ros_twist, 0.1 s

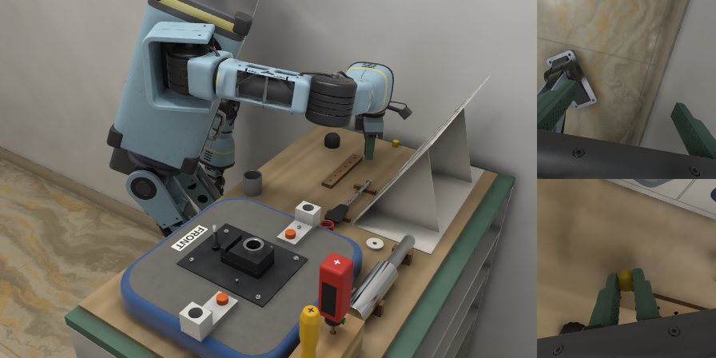R 490 -89 890, 1 0 -100, 2 -100 0, 16. L -24 279 340, -4 9 -100, 50 87 6, 110. Base. Camera 313 -1421 1648, -6 84 -54, 100 7 0

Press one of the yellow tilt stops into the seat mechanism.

right_twist: {linear: {x: -0.081, y: -0.204, z: 0.067}, angular: {x: 0.00, y: -0.05, z: 0.38}}
right_gripper: {position: 0.000}
left_twist: {linear: {x: 0.000, y: 0.000, z: 0.000}, angular: {x: 0.00, y: 0.00, z: 0.00}}
left_gripper: {position: 0.110}
cmd_vel: {linear: {x: 0.000, y: 0.000}, angular: {z: 0.00}}
